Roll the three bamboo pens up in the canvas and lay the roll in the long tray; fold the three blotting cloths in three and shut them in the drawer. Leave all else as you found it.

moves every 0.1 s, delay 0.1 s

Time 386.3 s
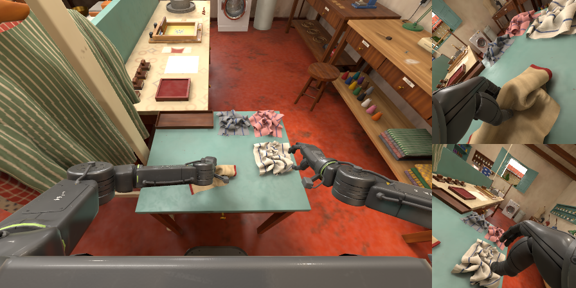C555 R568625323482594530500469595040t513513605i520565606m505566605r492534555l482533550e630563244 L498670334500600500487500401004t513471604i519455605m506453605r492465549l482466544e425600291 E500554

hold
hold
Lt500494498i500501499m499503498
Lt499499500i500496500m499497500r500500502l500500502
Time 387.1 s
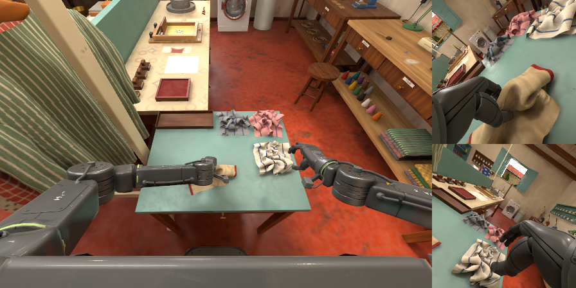C555 R568625323482594530500469595040t513513605i520565606m505566605r492534555l482533550e630562244 L498670334500600500487500401016t512475604i520446605m505446605r492466552l482467548e425600291 E500554

Ll500500501
Lt501500500m500501500l500500501
Lt500503499i500497500m500497500r500500502
hold
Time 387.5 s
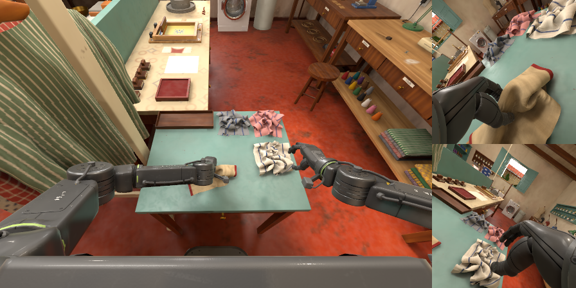C555 R568625323482594530500469595040t513513605i520565606m505566605r492534555l482533550e630562244 L498670334500600500487500401020t513477605i520444605m505445605r492466553l482467550e425600291 E500554

Lt500503500
Lt500501500r500500501
Lt500503500i500497500m500497500
Lt500503500i500497500m500497500
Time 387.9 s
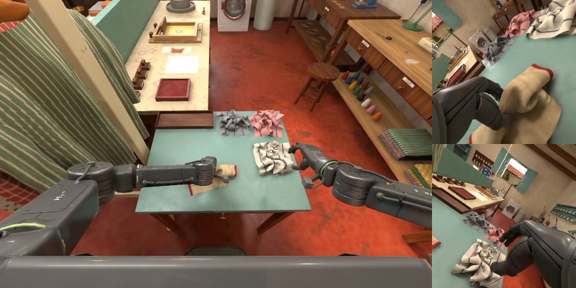C555 R568625323482594530500469595040t513513605i520565606m505566605r492534555l482533550e630562244 L498670334500600500487500401026t512480604i520442605m505441605r492466555l482467550e425600291 E500554

hold
Lt500501500
Lt500504500i500496500m500496500
hold
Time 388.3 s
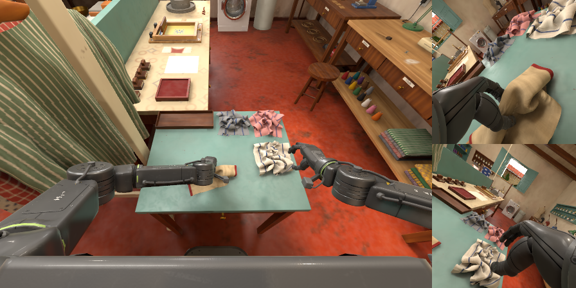C555 R568625323482594530500469595040t513513605i520565606m505566605r492534555l482533550e630562244 L498670334500600500487500401032t512483604i520439605m505439605r492466555l482467550e425600291 E500554

hold
Lt500501500i500499500m500499500
L498502499t500504500i500496500m500496500
L497507499499500500500t500501500i500499500m500499500
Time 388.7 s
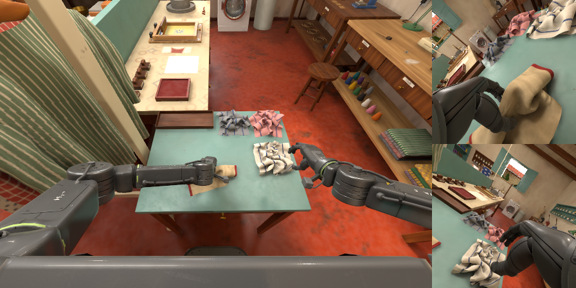C555 R568625323482594530500469595040t513513605i520565606m505566605r492534555l482533550e630562244 L498670334500600500487500401039t512486604i520435605m505435605r492466555l482467550e425600291 E500554

L496507499499500501500t500506500i500495500m500495500
L497503499t500502500i500498500m500497500
L499497499t500506500i500495500m500495500
L499495499i500497500m500496500
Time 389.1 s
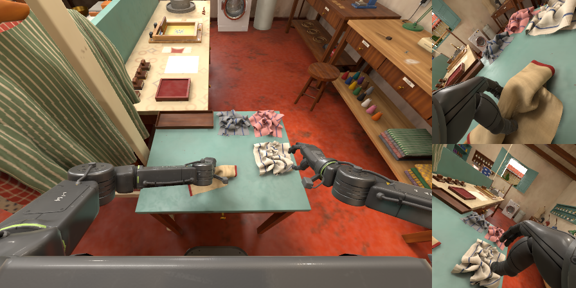C555 R568625323482594530500469595040t513513605i520565606m505566605r492534555l482533550e630562244 L497672334499600499486498401047t512490604i520431605m505430605r492466555l482467550e426600291 E500554

L499493499t500505500i500495500m500496500
L499492499t500506500i500495500m500496500
L499490499i500495500m500496500
L500489499t501509500i500491500m500491500
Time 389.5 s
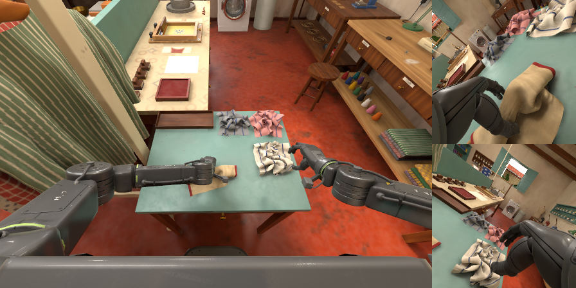C555 R568625323482594530500469595040t513513605i520565606m505566605r492534555l482533550e630562244 L497670334499600499487499401059t512497604i520425605m505426605r492466555l482467550e425600291 E500554

L500491499i500493500
L499495499
Lt500501500
hold
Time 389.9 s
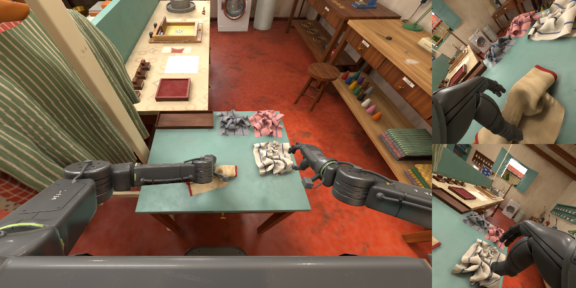C555 R568625323482594530500469595040t513513605i520565606m505566605r492534555l482533550e630562244 L497667334499600499487499401074t513504604i520418605m505417605r492466555l482467550e424599291 E500554

hold
R498500499t500505500i500496500m500497500 L499493499501502499500t500496500i500503500m500503500
R497502500t500507500i500494500m500495500 L498487498502504499500t500495500i500505500m500505500
R494504501i500494500m500495500 L496479498503506499500t500495500i500505500m500505500
R492505502t500505500i500493500m500495500 L493477497503508499500t500493500i500506500m500507500e483486503
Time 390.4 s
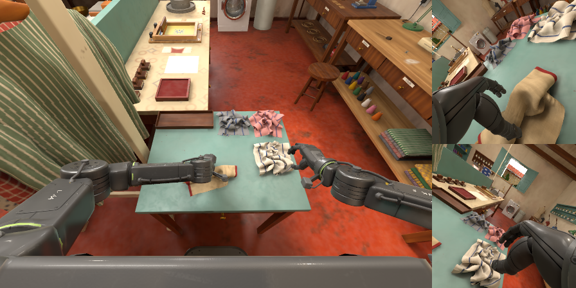C555 R567625324482594530500469595031t513518605i520561606m505562605r492534555l482533550e630563244 L497665334500600500484500401067t513500605i520421605m505421605r492466555l482467550e423598291 E500554

R490506503t500505500i500493500m500495500 L491478497503510499500t500489500i500510500m500511500e480484502
R488507504499500500500t500505500i500493500m500495500 L489483496503513499500t500488500i500512500m500512500e478484500
R486508505498499500500t500505500i500493500m500495500 L486487495503515498500t500489500i500512500m500512500e474484496
R483509505t500505500i500493500m500495500 L482490494503517498500t500489500i500512500m500512500
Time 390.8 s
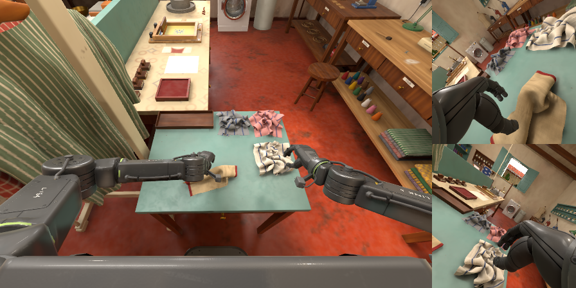C555 R564628325482594530500470595019t513524605i520553606m505556605r492534555l482533550e629569245 L494658333501600504471504404044t513489605i520433605m505433605r492466555l482467550e417593292 E500554

R480510506498498501500t500505500i500493500m500495500 L477491494503518498500t500490500i500505500m500507500
R477511507498499501500t500505500i500493500m500495500 L475492493503518498500t499495500i500506500m500505500
R476511507498498501500t500505500i500494499m500495500 L473493492503518498500t500497500m500503500
R476511507498499501500t500506500m500495500 L472494492503518498500i500502500
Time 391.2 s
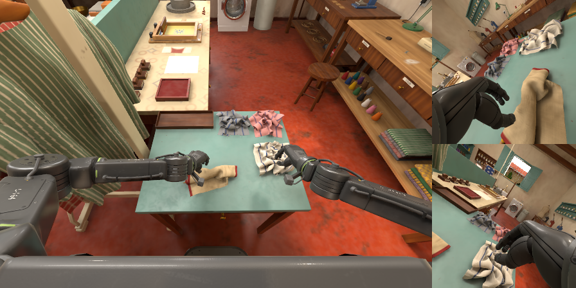C555 R558631327481594527498472596007t513529605i520546606m505551605r492534555l482533550e626578248 L488655332504600507454508411026t513479605i520441605m505442605r492466555l482467550e406588289 E500554

R477512507498498501500t499506500m500495500 L471496492503518498500t500493498i500504499m500504499r500500498l501500498
R477512507498499501500t499505500m500495500 L471497493503518498500t500496500i500504500m500504500r499500500l501500500
R480512507497498501500t500503499i499499500m500499499 L472499493503519498500t500496500i500505500m500505500r500500501
R481512506t501508497i499496499m500497498r500500499l500500499 L474500494502519498500i500504500m500504500l500500501
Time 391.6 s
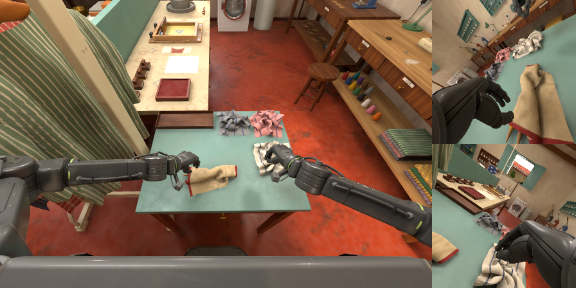C555 R549636330479595524497475597000t512535605i520543605m505544606r492534555l482533550e621587253 L477654329509599509434513426016t513475604i520446605m505446605r492466554l482467549e396581283 E500554

R483512506497498501500t501512496i498494498m500495498r500500498l500500498 L476502494501518498500t500496500i500504500m500504500
R484512505497498501500t501508497i499496498m500497499l501500498 L476503495501518497500t500498499i500501499m500501499
R485512505497498501500t501504499i499497499m500498500r500500498l501500498 L476506495501518497500t500493498i499503499m500503499r500500498l500500498
R486513505497498501500i499498499m500499499r500500498l500500498 L476507496501518497500t500501500i499500500m500500501r499500500l500501500
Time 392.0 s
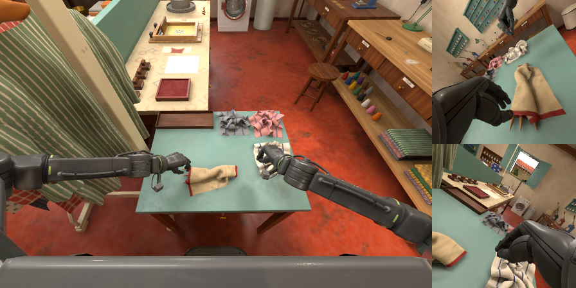C555 R544640332477595520495479598000t512537604i520542605m505543605r492534553l482533548e616593256 L469654327514599509420517442009t513472604i520450605m505450605r492466556l482467550e391573281 E500554

R486513505497498501500r500500498 L476509496501518498500t500497500i500502500m500502500r500500499l500500499
R487513505497498501500l500501499 L476510496501518498500t500496499i500502500m500502499r500500498l500500498
R487513505496498501500 L476512495501519498500i500503499m500503498l501500498
R489513505 L476513496501518498500t500502500i500499500m500499500r500500501l500500501e507496509
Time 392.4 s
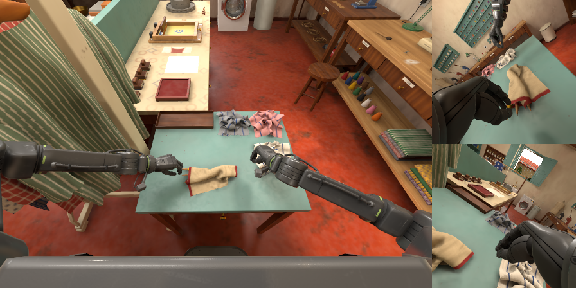C555 R539645334476596516493482598000t512537604i520542605m505544605r492534551l482533546e612597259 L462657326518598508411520459004t513469603i519452605m505452605r492466554l482467549e392565285 E500554

R490511504497499501500 L479512496501516498500t500499500i500499500m500501500r500500501l500500501
R493509503498499501500 L484511496501512499500t500498500i500501500r500499498l500499499
R495505501 L490507497500508499500r500500498
Lr500500498
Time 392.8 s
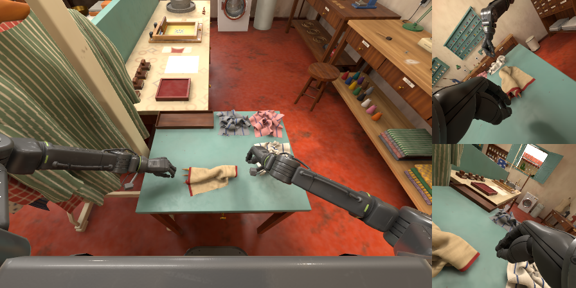C555 R536649336475596512492486599000t512537604i520542605m505544605r492534551l482534546e609600262 L455661325522597505405523477002t513467603i519452604m505453604r492466554l482467549e394564287 E500554

L500500499500501500500t499505502i501498501m500497501r500501503l500500501
L501499499r500501502
Lr500500502
Li500499500r500500501l500500501
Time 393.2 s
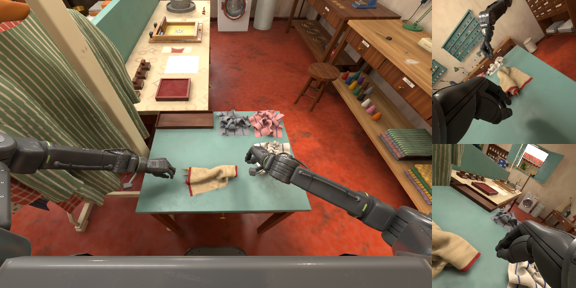C555 R535650336475596512491486599000t512537604i520542605m505544605r492534551l482534546e608600262 L454662325522597505405523480006t512470605i520452605m505451605r492467554l482467548e394564288 E500554

Ll500500501
R501500499
R502500499 L501499499l500501501
hold
R501499499
hold
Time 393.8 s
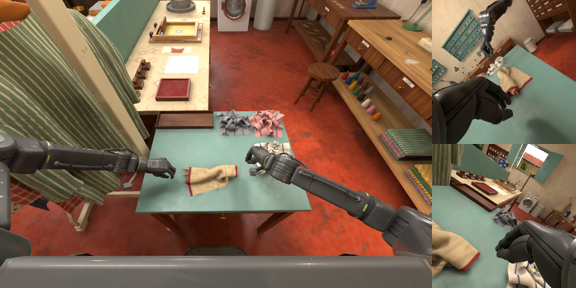C555 R535650336475596512491486599000t512537604i520542605m505544605r492534551l482534546e609600262 L454662325522597505405523480007t512470605i520451605m505451605r492467555l482467550e394564288 E500554

hold
R496503498500500499500 L501501497
R492507497499501499500 L502502494500501500500e499504498
R486513495e487511505 L503504491e498507496
R484517495498502498500 L504506490e498509495
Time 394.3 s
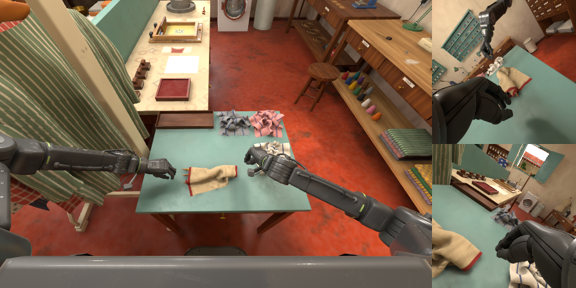C555 R534651335475596511492487599000t512537604i520542605m505544605r492534551l482534546e607601262 L454663324522597504405523480007t512470605i520451605m505451605r492467555l482467550e394565288 E500554

R482520495 L505510490500501500500e500511496
R484522495498502498500 L507512491500502500500
R486523495499502498500 L508514494
R487523495499502498500 L509514496500500501500
